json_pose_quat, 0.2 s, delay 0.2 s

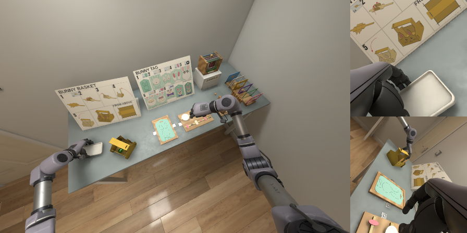R 535 -231 153, 29 12 -95, 17 97 17, 8, tips 15 30 124, 22 62 126, 5 44 74, -11 40 66, -27 38 60. L 546 459 26, -2 -1 -100, -100 4 2, 71, tips 15 -3 125, 24 -88 125, 5 -89 126, -15 -89 121, -36 -84 109. Base. Camera 224 -18 785, 47 -13 -87, -27 -96 0
{"right": {"position": [0.535, -0.231, 0.153], "rotation": [0.138, 0.099, 0.983, 0.073], "gripper": 0.008, "thumb": [0.015, 0.030, 0.124], "index": [0.022, 0.062, 0.126], "middle": [0.005, 0.044, 0.074], "ring": [-0.011, 0.040, 0.066], "little": [-0.027, 0.038, 0.060]}, "left": {"position": [0.546, 0.459, 0.026], "rotation": [0.008, 0.694, -0.720, -0.003], "gripper": 0.071, "thumb": [0.015, -0.003, 0.125], "index": [0.024, -0.088, 0.125], "middle": [0.005, -0.089, 0.126], "ring": [-0.015, -0.089, 0.121], "little": [-0.036, -0.084, 0.109]}, "base": [0.000, 0.000, 0.000]}

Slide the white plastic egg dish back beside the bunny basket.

{"right": {"position": [0.534, -0.231, 0.153], "rotation": [0.137, 0.099, 0.983, 0.073], "index": [0.022, 0.063, 0.126], "middle": [0.005, 0.044, 0.073], "ring": [-0.011, 0.040, 0.065], "little": [-0.027, 0.038, 0.059]}, "left": {"position": [0.605, 0.415, 0.027], "rotation": [0.007, 0.708, -0.707, -0.005], "gripper": 0.056, "thumb": [0.015, -0.013, 0.125], "index": [0.024, -0.083, 0.126], "middle": [0.005, -0.085, 0.125], "ring": [-0.015, -0.088, 0.121]}}
